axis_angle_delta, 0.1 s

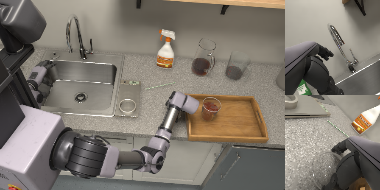R 590 -411 13, 1 2 -100, 83 56 2, 96, tips 15 -12 123, 26 105 124, 5 106 125, -11 40 67, -27 38 60. L 515 244 156, 71 -5 -70, -70 -13 -70, 96, tips 15 12 123, 26 -105 124, 5 -106 125, -16 -106 122, -40 -102 103. Base. Camera -219 -440 1083, 62 16 -77, 29 -96 4

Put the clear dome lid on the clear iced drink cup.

right position: -0.1 0.0 -0.3; rotation: -0.37 0.91 -0.20 0.6; thumb: 0.0 0.7 0.2; index: 0.0 -0.3 0.1; middle: 0.0 -0.2 0.1; ring: 0.0 0.0 0.0; little: 0.0 0.0 0.0
left position: 0.0 0.0 0.0
base: 0.0 0.0 0.0
